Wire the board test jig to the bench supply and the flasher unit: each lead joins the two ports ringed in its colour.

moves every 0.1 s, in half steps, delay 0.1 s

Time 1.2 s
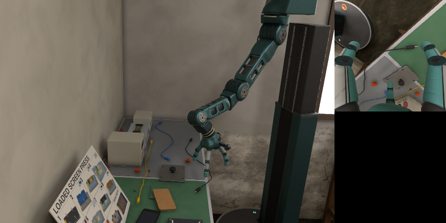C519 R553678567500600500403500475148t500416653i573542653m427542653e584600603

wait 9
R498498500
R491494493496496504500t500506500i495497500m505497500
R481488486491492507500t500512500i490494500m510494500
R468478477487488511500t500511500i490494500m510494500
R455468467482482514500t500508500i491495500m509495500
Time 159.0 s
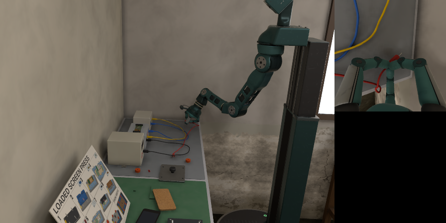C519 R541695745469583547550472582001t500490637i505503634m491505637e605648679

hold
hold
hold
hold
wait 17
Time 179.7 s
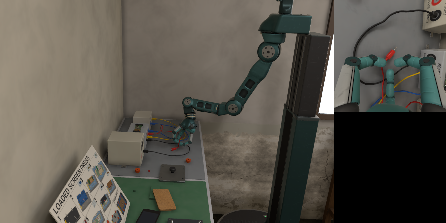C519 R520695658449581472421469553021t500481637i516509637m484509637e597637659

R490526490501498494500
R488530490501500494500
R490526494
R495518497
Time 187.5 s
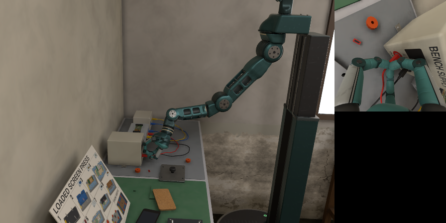C519 R481692613438578502469473591000t500490637i505503634m491505638e575625637

Rt500492500i510506502m494503499
Rt500491501i511506503m492504500
Rt500491502m492505501
Rt500497500m496502500
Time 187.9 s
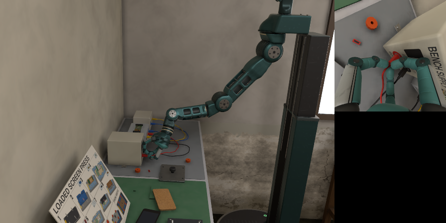C519 R481692613438578502469473591012t500484636i512507635m488507636e575625637

Ri503502501m499501500
hold
R500500500
R502500500
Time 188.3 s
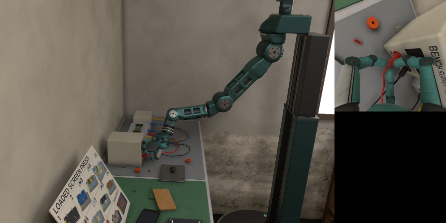C519 R482692613438578502469473591020t500481636i515509636m484509636e575625637

R506496501i502501501
R512492499i502501501
R518480498i500500501
R522470497i499500500
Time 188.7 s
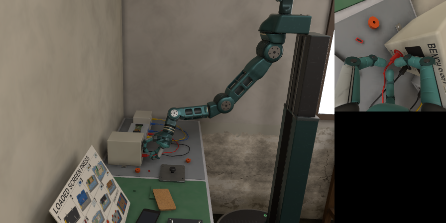C519 R483691613438578502469473591022t500481636i517510637m484509636e577627637

R522468499
R516476501
R508486500
hold
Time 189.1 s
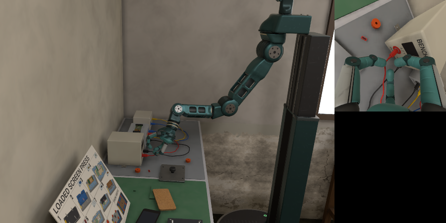C519 R487685613438578502469473591021t500481636i516509637m484509636e583631638

hold
hold
R504490499t500497500i502501499m498501500
R508476498498498500500t500492500i507504499m493504500
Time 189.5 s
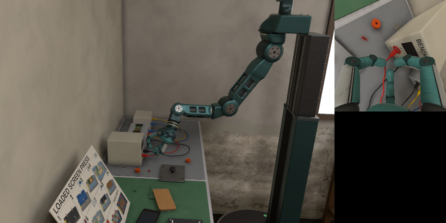C519 R488684613438578502469473591021t500481636i516509637m484510636e583631638

R518460496496494501500t500491500i508505500m492504500
R525446495496492501500
R534436497496490501500
R539432500498490500500
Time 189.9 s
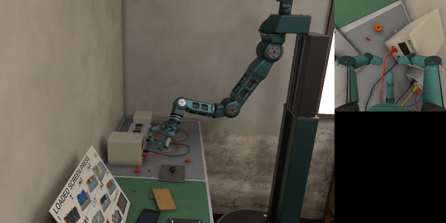C519 R492675612437578498465475590039t500472636i524514637m476514636e586633638

R541436501498490500500
R540446504500490500500
R531460503500492500500
R521476502
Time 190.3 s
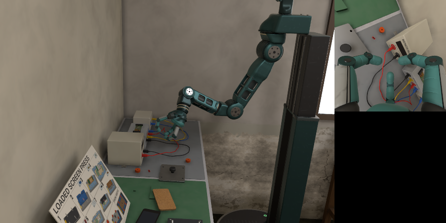C519 R500662612437578492458475587040t500471636i525514637m476514636e590635640

R511488502502498500500
hold
hold
hold
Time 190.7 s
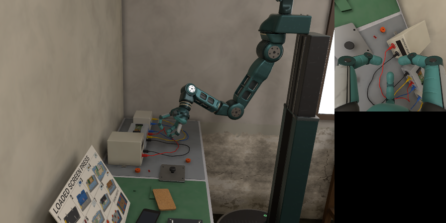C519 R503659612438578492457475587040t500471636i525514637m476514636e591636640

R496504511498504498500t500507500i495497500m504498500
R495506524494508499500
R491510545489516498500m504498500
R489514564487522495500t500503500i495497500m504498500
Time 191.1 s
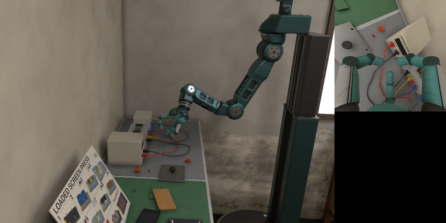C519 R502660616438578492461477589031t500478636i521512637m479512636e592636641

R490516576484524493500t500502500m504498500
R491516580485526495500t500503500m504498500
R491518582485528495500t500501499i497498498m503498498
R491518582483530496500t500506496i490494493m510494494
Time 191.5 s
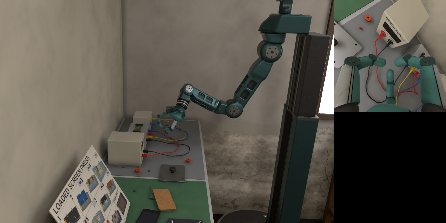C519 R500664632440580495477489597022t500481636i517510637m483510636e593637647

R493518581483530496500t500500499i498499499m502499499
R493518579482528494500t500504498i495497497m505497497
R494516575485526495500t500498503i505503504m496502504
R496514566487524497500m496502503
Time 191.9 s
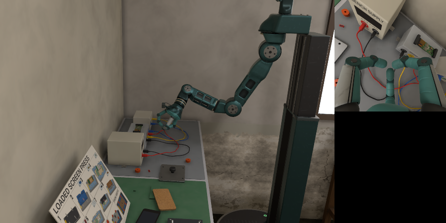C519 R498668650442582496498503600011t500484634i511506633m489507633e593637653

R498510547491518498500t500498502
R498506531494512499500i502501501
R499502515
R501500504
